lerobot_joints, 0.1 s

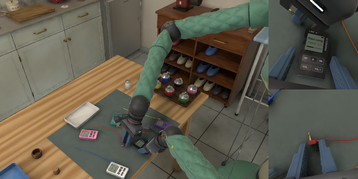R joints 69 21 -98 91 -126 60 45, 783 103 797, 29 21 -94, 59 -81 0, 21. L joints 51 51 -84 116 32 -47 -138, 691 127 801, 49 -38 -79, -61 -80 0, 63. Torso joints 770. Camera 702 814 1688, 4 -78 -63, -100 -5 -1
{"right_j1.pos": 69.4, "right_j2.pos": 20.6, "right_j3.pos": -97.8, "right_j4.pos": 91.5, "right_j5.pos": -125.6, "right_j6.pos": 60.2, "right_j7.pos": 44.5, "right_grip.pos": 19, "left_j1.pos": 50.9, "left_j2.pos": 50.7, "left_j3.pos": -84.1, "left_j4.pos": 115.6, "left_j5.pos": 31.6, "left_j6.pos": -47.1, "left_j7.pos": -138.4, "left_grip.pos": 57, "t1.pos": 769.6}

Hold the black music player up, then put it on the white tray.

{"right_j1.pos": 69.3, "right_j2.pos": 20.5, "right_j3.pos": -97.8, "right_j4.pos": 91.2, "right_j5.pos": -125.5, "right_j6.pos": 60.1, "right_j7.pos": 44.4, "right_grip.pos": 0, "left_j1.pos": 50.8, "left_j2.pos": 50.7, "left_j3.pos": -84.2, "left_j4.pos": 115.5, "left_j5.pos": 31.6, "left_j6.pos": -47.0, "left_j7.pos": -138.4, "left_grip.pos": 21, "t1.pos": 769.7}
